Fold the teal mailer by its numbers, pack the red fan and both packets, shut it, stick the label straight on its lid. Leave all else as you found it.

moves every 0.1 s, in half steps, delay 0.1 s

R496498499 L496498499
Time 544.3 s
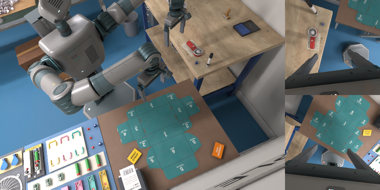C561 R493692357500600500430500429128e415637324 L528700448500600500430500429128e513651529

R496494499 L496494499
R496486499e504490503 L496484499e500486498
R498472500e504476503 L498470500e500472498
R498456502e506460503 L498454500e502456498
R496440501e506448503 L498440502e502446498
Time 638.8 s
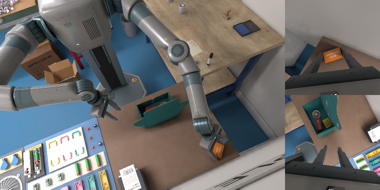C561 R444708333524597498476504403046e349614321 L574750290542586470442500419084e525661388

hold
L497496504500500498497
L497496504
L497496504500500500497
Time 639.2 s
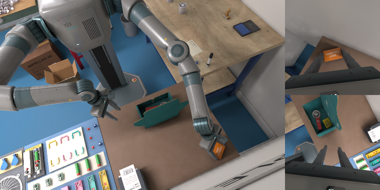C561 R444708333524597498476504403046e349614321 L574750290542586470442500419078e525661387

hold
L497496504500500500497
hold
L497488506500500500497
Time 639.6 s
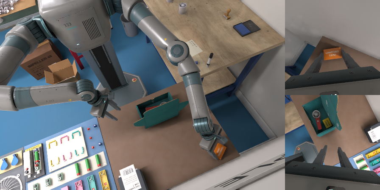C561 R444708333524597498476504403046e349614321 L574750290542586471442500419074e524661387

L498450514500504500500e528458516
L502410527498512500500
L510398556498526500500
L513414587500540500500
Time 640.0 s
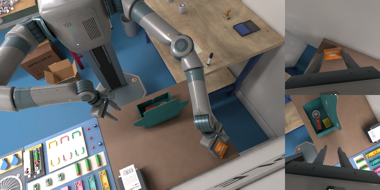C561 R444708333524597498476504403046e349614321 L574742292541586469439500421074e529655390

L515436616500552500500
Re502506498 L512448635500560502500e615444671
L497456649500556502500
L476464658500544502500
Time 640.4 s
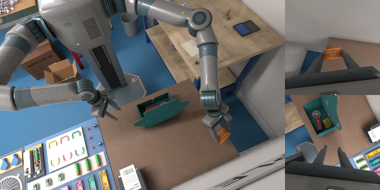C561 R444708333524597498476504403046e349614321 L577732309532585459420500440074e549642412

L455472663502530500500
L440476665502520500497e548484663
L436478666502516500500e536490661
L434480666500514502500e524492658
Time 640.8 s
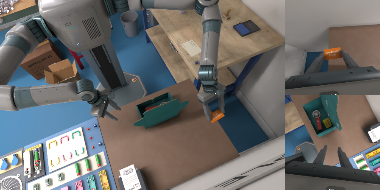C561 R444708333524597498476504403046e348614321 L571728335524585454411501454074e561637441

L424482652502512502500
L406480627500512502500
L379482593502510500500
L354484554502508500500
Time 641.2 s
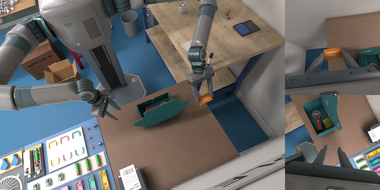C561 R444708333523597498476504403046e348615321 L559725358521585452408500461073e565637465

L337486518502506500500
L332490486e495494400
L332494462e490494365
L335498444e477494333
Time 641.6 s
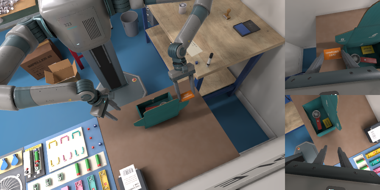C561 R444708333523597498476504403046e348615321 L534723361519586452407501463073e565638463

L336500436e463506320
L337500430e450506314
L337502430e437514316
L337500428e421512318
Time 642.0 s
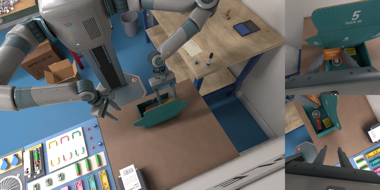C561 R444708333523597498476504403046e349615321 L509724351519586453407501463073e560638436

L363502441500502502500e425512353
L411500462
L458498485
hold
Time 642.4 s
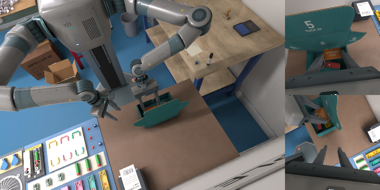C561 R444708333524597498476504403046e349615321 L489724341519586453407500464073e548639411

hold
hold
hold
hold
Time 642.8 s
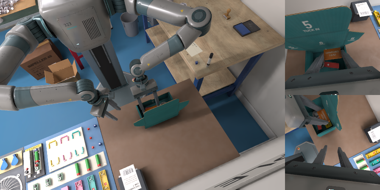C561 R444708333523597498476504403046e349615321 L488724342518586452407500464073e548639410

L500498500
L500498500
hold
L498498500498500498500
hold
L498498502
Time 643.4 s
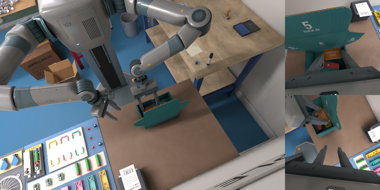C561 R444708333523597498476504403046e349615321 L488724341518586452407500464073e548639410

L498498502500500500500
L500504502
L505534495
L508568487
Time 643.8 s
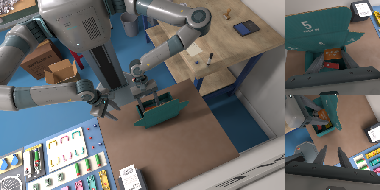C561 R444708333524597498476504403046e349615321 L488724341518586452407500464073e547639410

L509598483e488564488
L506608485e486570488
L503588492e487554490
L500560498
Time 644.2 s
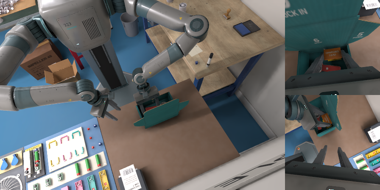C561 R444708333524597498476504403046e349614321 L490739338519586452407500464073e546648409

L500532502
L500516502
hold
L498502502500500500513
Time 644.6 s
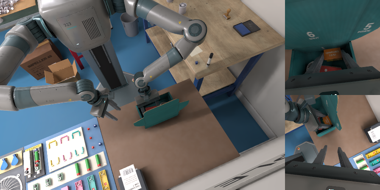C561 R444708333524597498476504403046e349614321 L490745338519586452407500464073e545653408

hold
hold
hold
L498492502
L498464502
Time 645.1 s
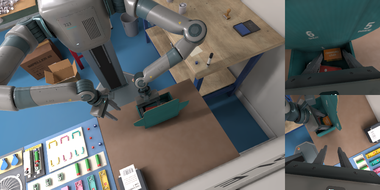C561 R444708333524597498476504403046e349614321 L490746338518586452407500464086e545653408

L498430502
L497404508e513440508
L501394518500504498497e518428517
Re502502500 L530402539509524495500e538414556
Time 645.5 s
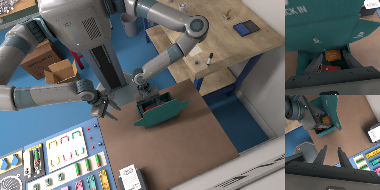C561 R444708333523597498476504403046e349615321 L490736339518586452407500464086e546649409

R502496500498496500500 L566414559517546493497e559406606
R520486489489472492500 L594422571524564490500e569404644
R540472478476442484500 L606426577526570490497e563412657
R554464468469422479500 L606430577526572490500e546426649
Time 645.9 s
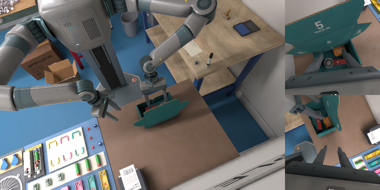C561 R445707332525597497483502401046e349614321 L500722347511589456401506488078e554634422

R557462460469414477500 L602432572526570490497
R555470448489428482500 L595434567526570490500
R551480433513448492500 L592434561524570488497
R542488438528468500500 L578438542523576483500
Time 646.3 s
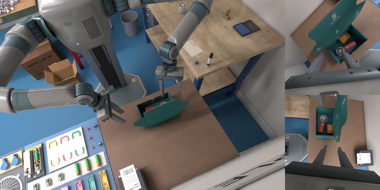C561 R454702325537593499525489404046e347616321 L517711359501594467404511528072e561624446

R527494458526482504500 L561444509520586475497
L542450478519596469500e484458457
L527452456516602462497
L521458441521594469500
